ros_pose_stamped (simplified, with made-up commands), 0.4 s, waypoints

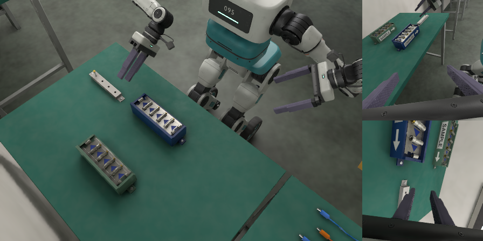R 585 -139 964, 82 -3 -57, 57 3 82, 40. L 298 343 1007, 45 -65 -61, -84 -53 -6, 128. Base. Camera 942 495 1790, -37 -36 -86, -68 73 -1
right_pose: {position: {x: 0.5851, y: -0.1390, z: 0.9642}, orientation: {x: 0.622, y: 0.633, z: 0.313, w: 0.339}}
right_gripper: {position: 0.0400}
left_pose: {position: {x: 0.2977, y: 0.3432, z: 1.0074}, orientation: {x: 0.779, y: -0.444, z: 0.400, w: 0.189}}
left_gripper: {position: 0.1280}
base: {forward: 0.0000, left: 0.0000, turn_left: 0.000}

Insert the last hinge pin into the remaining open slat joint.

right_pose: {position: {x: 0.6000, y: -0.2232, z: 0.9576}, orientation: {x: 0.824, y: 0.367, z: 0.385, w: 0.195}}
left_pose: {position: {x: 0.2977, y: 0.3430, z: 1.0074}, orientation: {x: 0.779, y: -0.444, z: 0.399, w: 0.189}}
base: {forward: 0.0001, left: 0.0000, turn_left: 0.000}
